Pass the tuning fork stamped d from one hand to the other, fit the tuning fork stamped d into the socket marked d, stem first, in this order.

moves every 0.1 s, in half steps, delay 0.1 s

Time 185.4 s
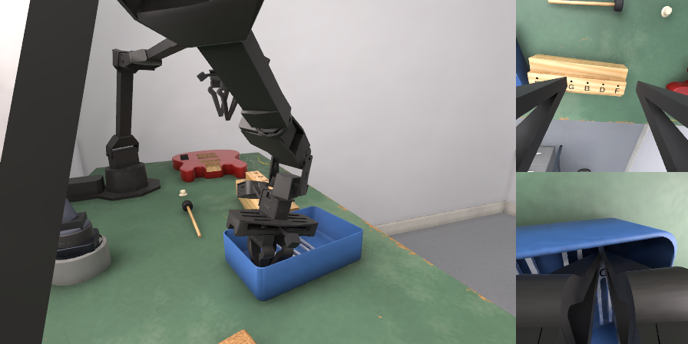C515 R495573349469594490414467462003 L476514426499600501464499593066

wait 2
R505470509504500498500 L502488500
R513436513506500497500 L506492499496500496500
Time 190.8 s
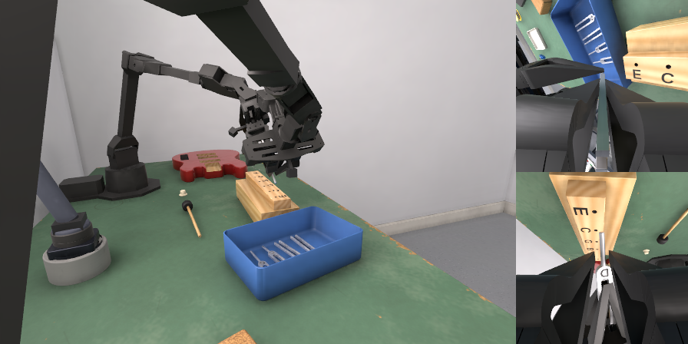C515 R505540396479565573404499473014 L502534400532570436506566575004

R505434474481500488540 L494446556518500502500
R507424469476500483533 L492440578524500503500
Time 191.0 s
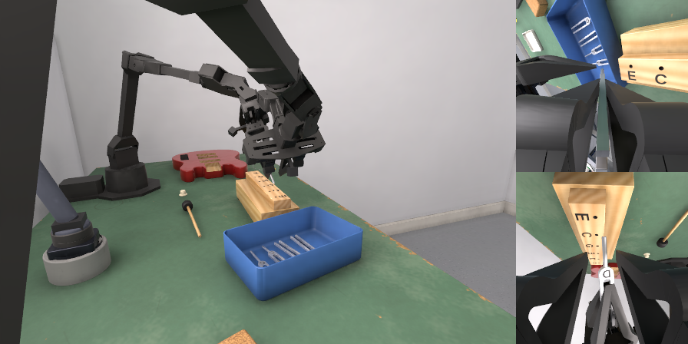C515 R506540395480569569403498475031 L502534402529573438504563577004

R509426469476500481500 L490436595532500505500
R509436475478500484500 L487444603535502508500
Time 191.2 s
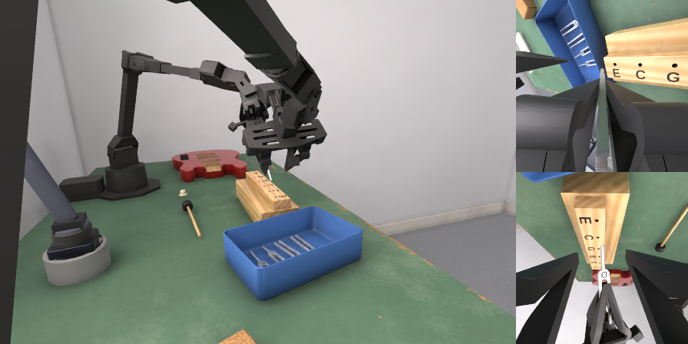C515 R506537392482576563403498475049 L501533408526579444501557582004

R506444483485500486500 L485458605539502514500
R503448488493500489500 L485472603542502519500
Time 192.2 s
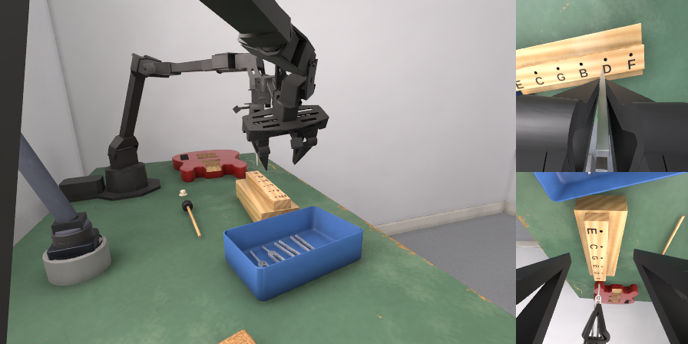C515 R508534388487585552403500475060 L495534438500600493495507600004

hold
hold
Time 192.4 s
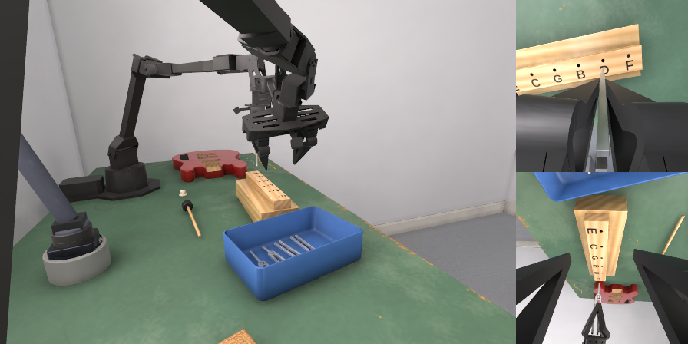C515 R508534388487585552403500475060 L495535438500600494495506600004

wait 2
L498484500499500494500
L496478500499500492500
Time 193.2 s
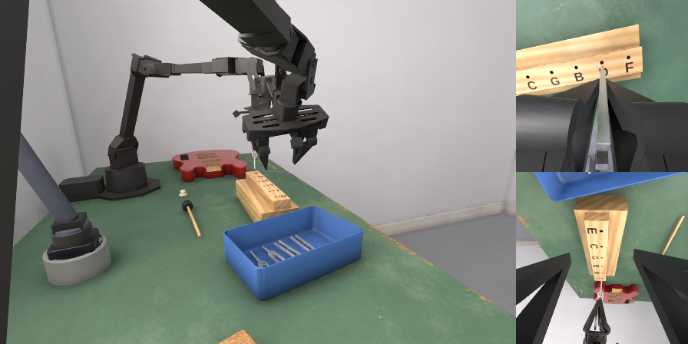C515 R508534388487585552403500475060 L495537438500600494495506600004

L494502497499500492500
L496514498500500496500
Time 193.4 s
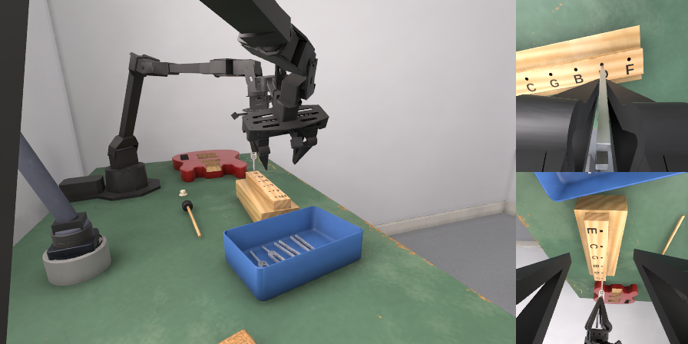C515 R508534388487585552403500475060 L494538438501600494495506600004

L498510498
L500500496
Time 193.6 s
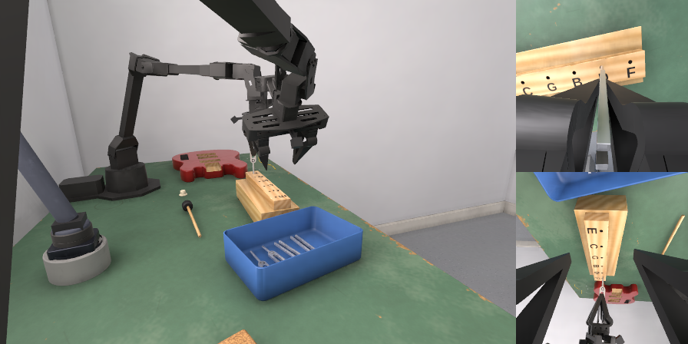C515 R508534388487585552403500475060 L493541438501600494495506600004

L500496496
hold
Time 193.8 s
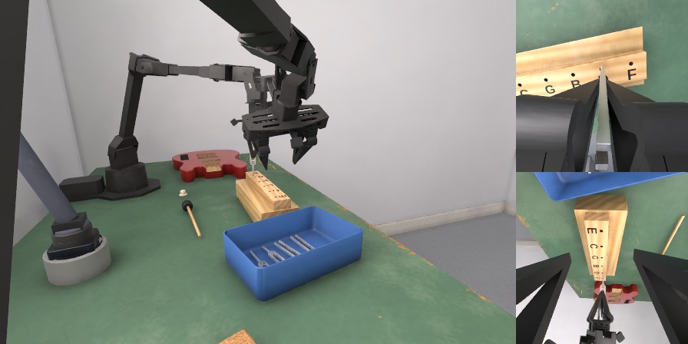C515 R508534388487585552403500475060 L493542438501600495495505600004

hold
hold
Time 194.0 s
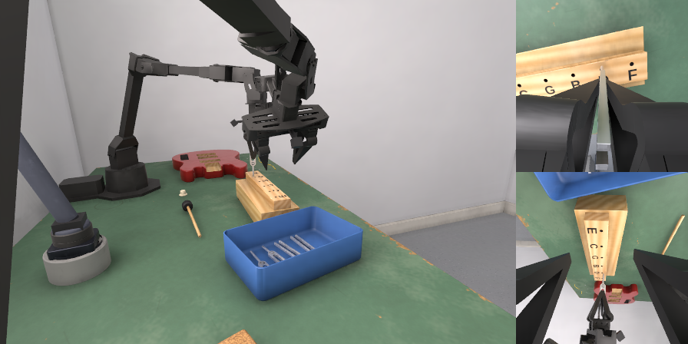C515 R508534388487585552403500475060 L493542438501600495495505600004

L502490498
L502494496
L502496496
hold
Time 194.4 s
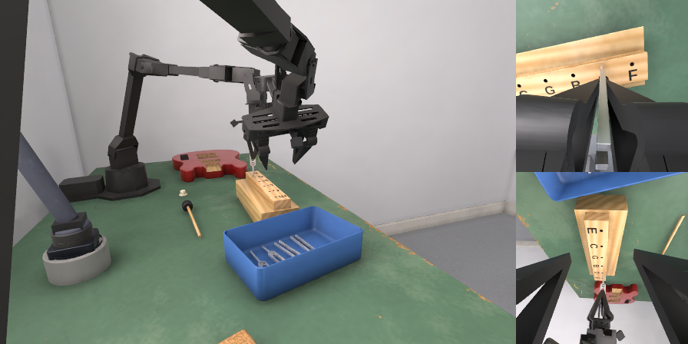C515 R508534388487585552403500475060 L493543438501600495495506600004

L500496498
L500496498
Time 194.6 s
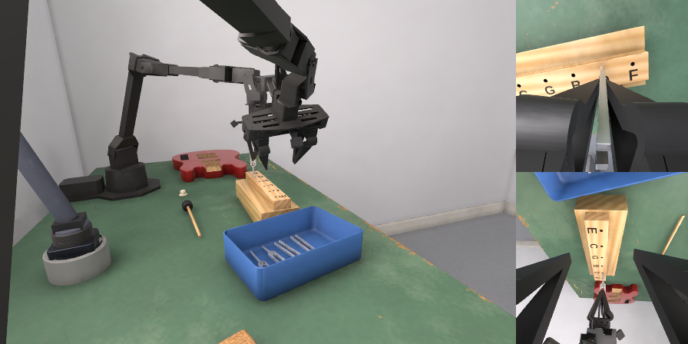C515 R508534388487585552403500475060 L493543438502600494495506600004

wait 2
L500482498
L500470498
L502464498
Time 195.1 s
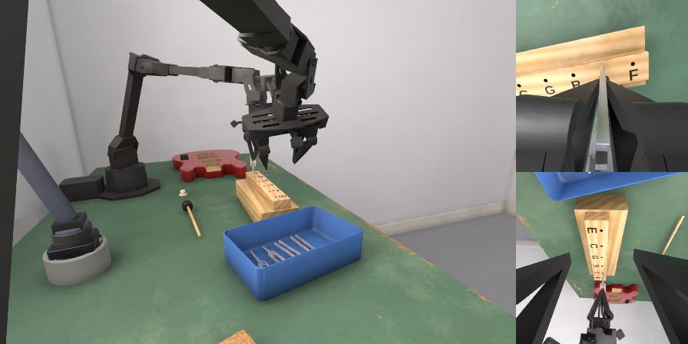C515 R508534388487585552403500475060 L493543438501600494495506600004

L506464499
L510474499
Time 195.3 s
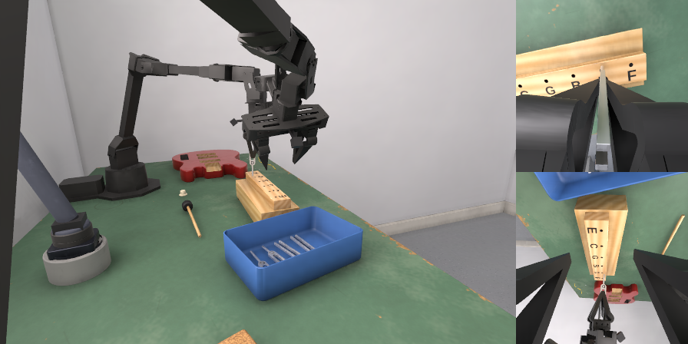C515 R508534388487585552403500475060 L493541438501600495495505600004

L510486499
L510492501
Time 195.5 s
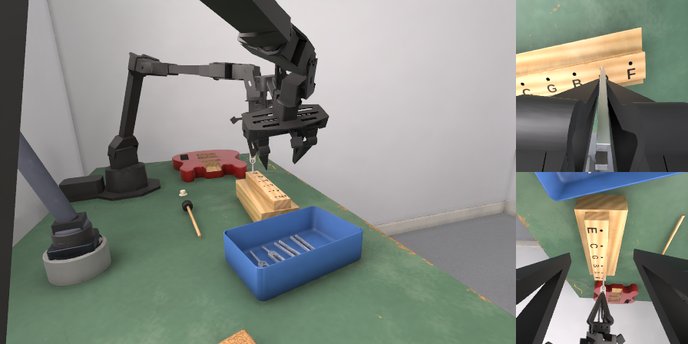C515 R508534388487585552403500475060 L493540438501600495495505600004

L510496501
hold
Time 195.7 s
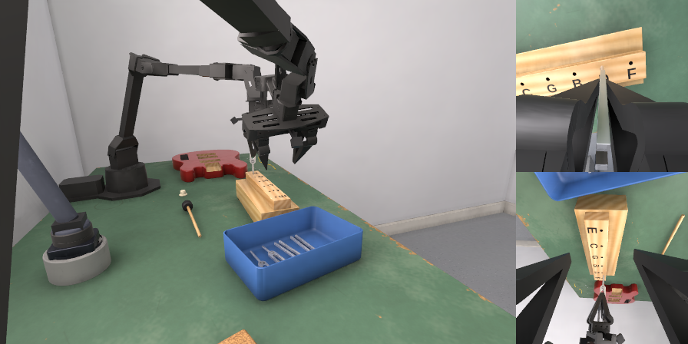C515 R508534388487585552403500475060 L493541438501600495495505600004

hold
hold
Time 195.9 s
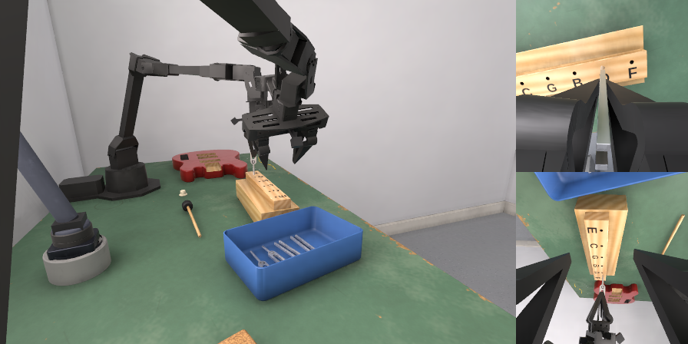C515 R508534388487585552403500475060 L494541438501600495495505600004

hold
L506492503
L508494503
L510496503
hold
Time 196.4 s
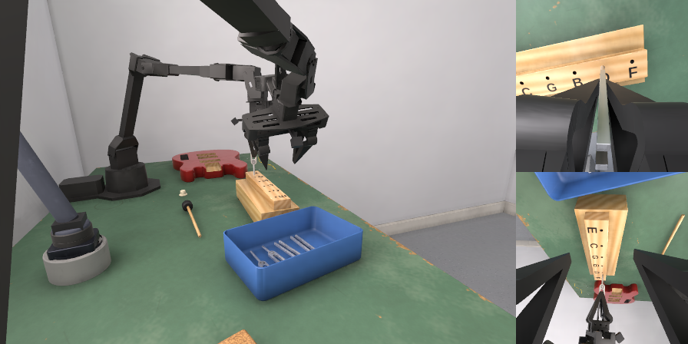C515 R508533388487585552403500475060 L494541438501600495495505600004

L508494503
hold
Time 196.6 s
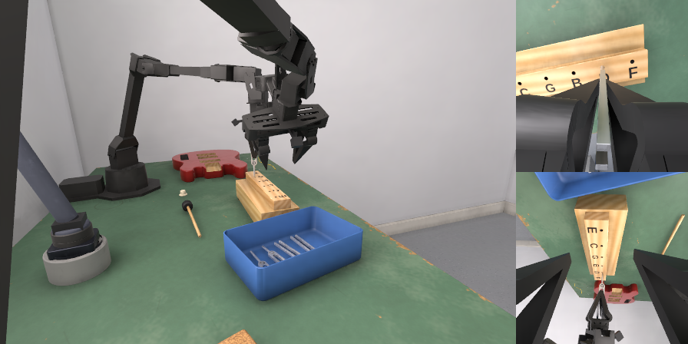C515 R508533388487585552403500475060 L494542438501600495495505600004

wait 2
L506494503
L506496503
L506500503
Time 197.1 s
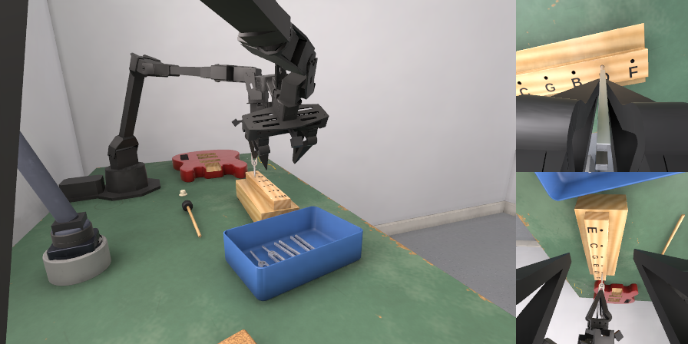C515 R508533388487585552403500475060 L494542438501600495495506600004

L506502503
hold
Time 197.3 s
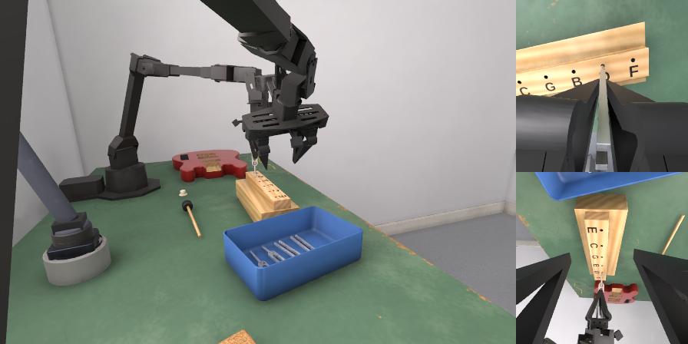C515 R508533388487585552403500475060 L495542438502600494495506600004

hold
L506492503498500496500
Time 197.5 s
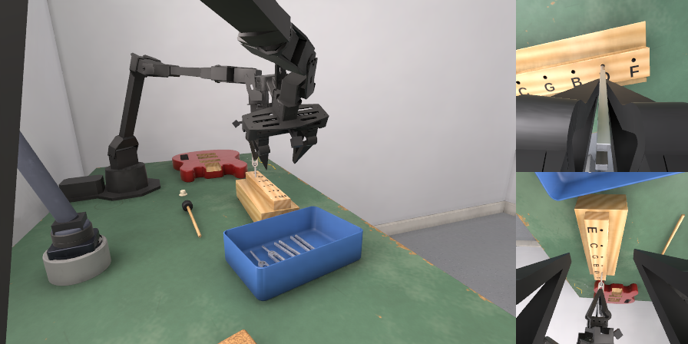C515 R508533388487584552403501475060 L495543438502600494495506600004

L508486503
L508484503
L506484503
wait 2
L504474502499500494500
L504466502497500492500
L502462502
L502460502
hold
L502460502
hold
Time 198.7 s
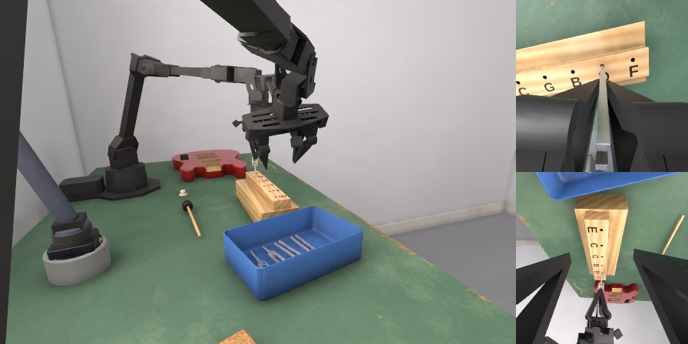C515 R508533388487584552403501475060 L495543438502600494495506600004

hold
L500468500497500494500
L500474498496500496500
L498476498
L500476498
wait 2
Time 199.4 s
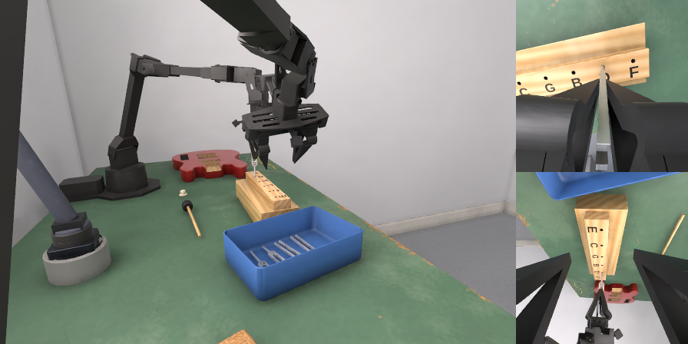C515 R508533388487584552403501475060 L494543438501600494495506600004

L500484500498500498500
L500490500
L502494500
L502498500500500500500
L502498500
hold
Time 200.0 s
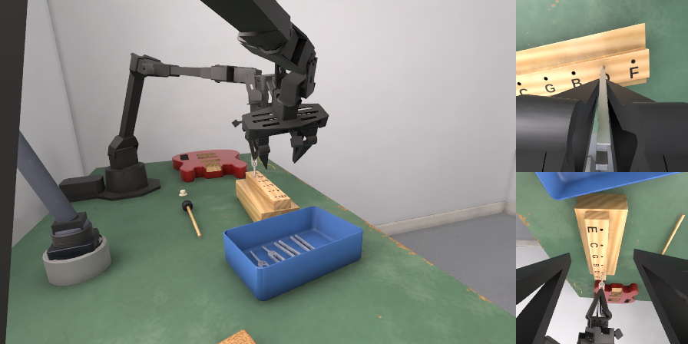C515 R508533388487584552403501475060 L494543438501600494495506600004

hold
L504486498498500496500
L504478500499500494500
L506476501
hold
L506476501497500492500
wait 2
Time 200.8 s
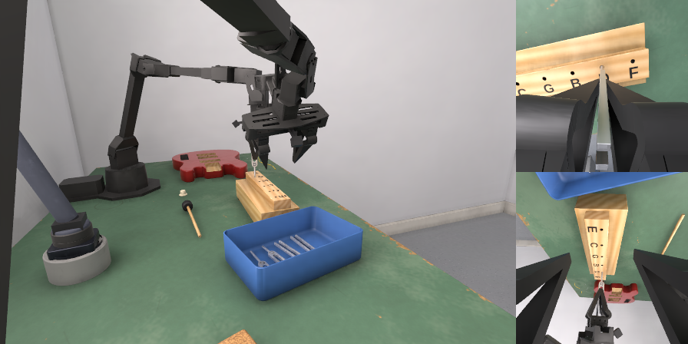C515 R507533388487584552403501475060 L494543438501600494495506600004

L504486500498500496500
L504494500498500498500
L504498500
L504502500
L504504500500500498500
L504506500
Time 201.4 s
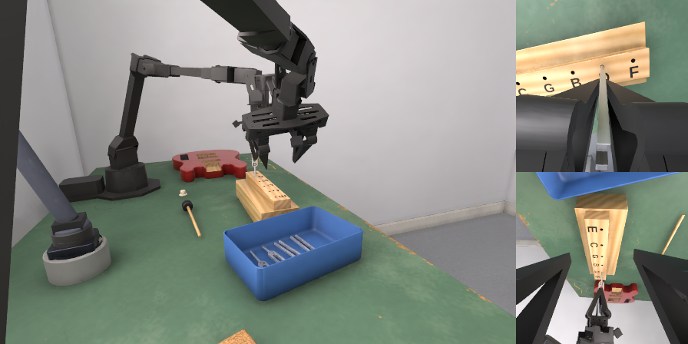C515 R507533388487584552403501475060 L495543438501600494495506600004

hold
hold
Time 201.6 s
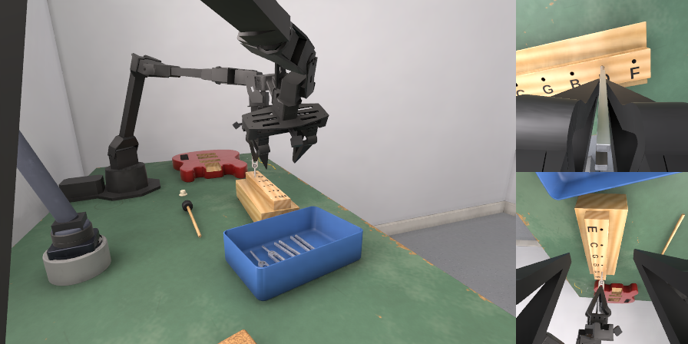C515 R507533388487584552403501475060 L495544438501600494495506600004

hold
hold
L502498500
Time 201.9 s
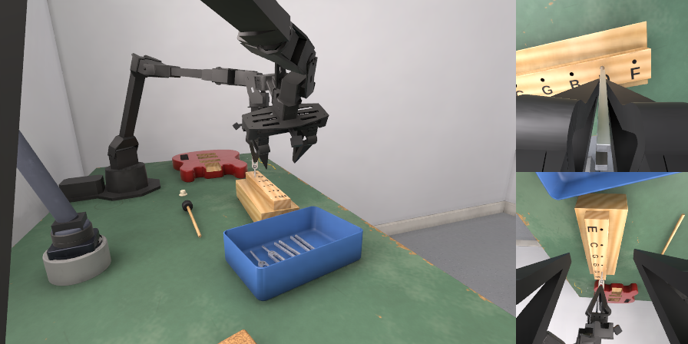C515 R507533388487584552403501475060 L495545438501600494495506600004

L502502500
L502506500
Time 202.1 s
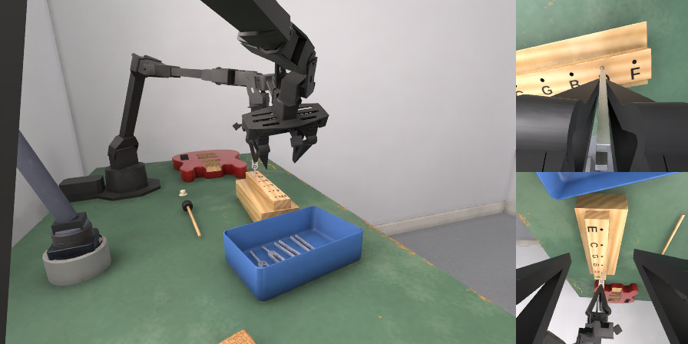C515 R507533388487584552403501475060 L495545438501600494495506600004

L502508500
L504510500
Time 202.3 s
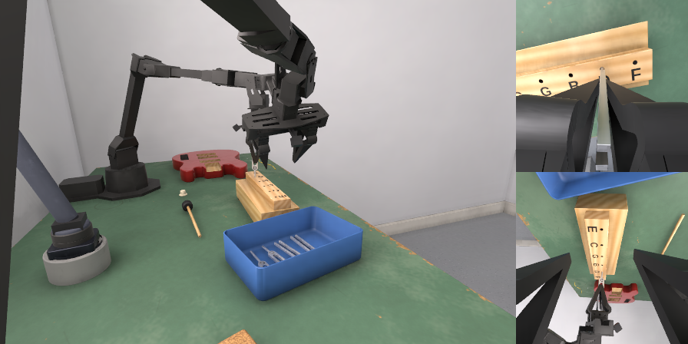C515 R507533388487584552403501475060 L495546438501600494495506600004

L504512500
L504510500
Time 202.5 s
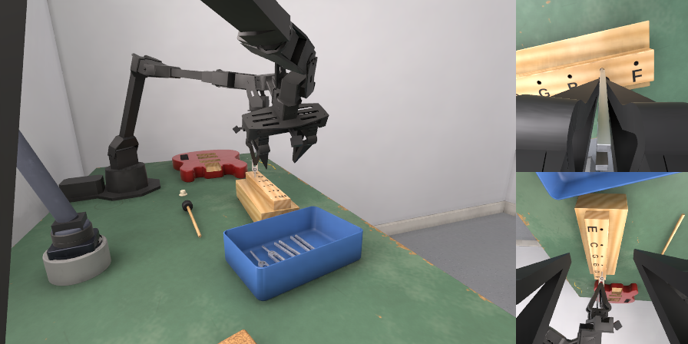C515 R507533388487584552403501475060 L495547438501600494495506600004

L504506500
hold
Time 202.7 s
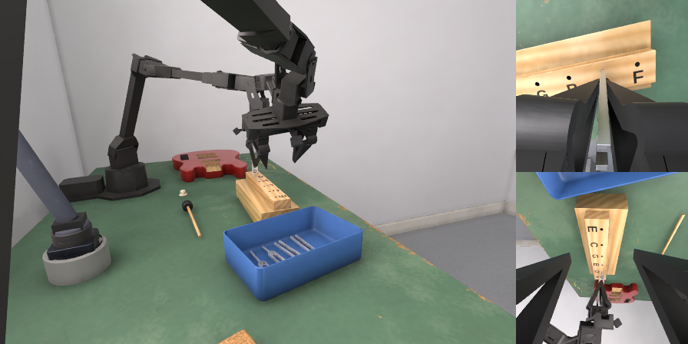C515 R507533388487584552403501475060 L495548438501600494495506600004

hold
L504498500
L504494500498500498514
L504492500
